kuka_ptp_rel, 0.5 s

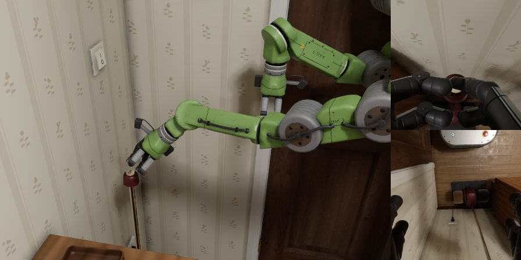R joints -17 -48 92 74 108 162 35, 374 -107 1049, 0 0 -100, 0 100 0, 126, tips 18 -74 147, 18 74 147, -18 74 147, -18 -74 147. L joints -18 26 24 36 145 53 -73, 761 41 934, 70 4 -71, 6 -100 0, 0, tips 0 0 147, 18 -11 108, -18 -11 108, -18 11 108. Torso joints 815. Camera 381 911 1611, 18 -84 -52, -98 -21 0

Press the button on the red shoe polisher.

R: PTP_REL {A1 -0.02, A2 -0.05, A3 0.01, A4 0.05, A5 -0.01, A6 0.01, A7 0.01}
L: PTP_REL {A1 0.07, A2 2.09, A3 -2.26, A4 -1.71, A5 -0.04, A6 -2.11, A7 1.52}
